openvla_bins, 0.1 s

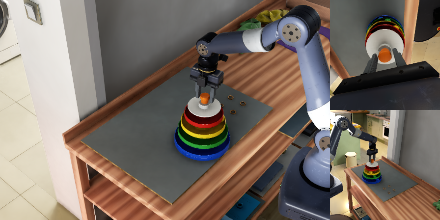R 147 -49 1668, 0 76 65, 86 33 -39, 46. Base. Camera 1280, 0 -76 -65

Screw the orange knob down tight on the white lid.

128 128 128 130 127 127 75 128 128 128
